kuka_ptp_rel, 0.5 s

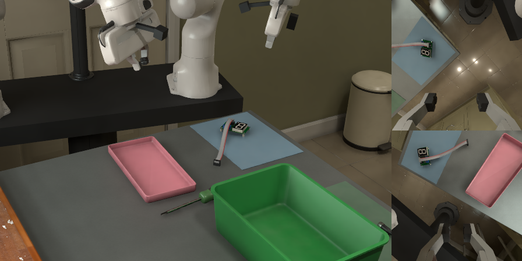R joints 32 3 8 123 10 34 -186, 518 40 209, 19 30 -94, 64 -76 -11, 19. L joints -41 -23 26 140 22 67 31, 473 417 218, -3 -19 -98, -84 54 -8, 60. Camera 1922 -332 799, -83 31 -47, 33 94 3

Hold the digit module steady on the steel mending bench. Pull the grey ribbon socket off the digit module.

R: PTP_REL {A1 4.12, A2 6.96, A3 1.58, A4 0.01, A5 -5.35, A6 -17.29, A7 6.50}
L: PTP_REL {A1 7.01, A2 12.72, A3 -1.39, A4 -7.96, A5 -3.41, A6 0.42, A7 -43.93}
